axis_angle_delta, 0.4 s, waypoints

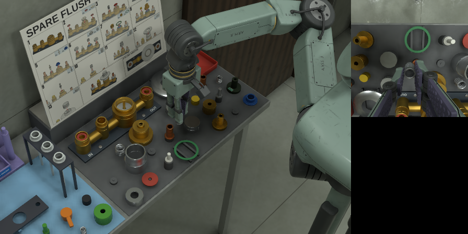R 577 89 111, -1 0 -100, -3 100 0, 18. Camera -94 815 1246, 45 -47 -76, -70 -72 4

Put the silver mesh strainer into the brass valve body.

position: 10.5 11.0 2.7; rotation: 0.44 -0.89 -0.14 0.3; gripper: 1.7
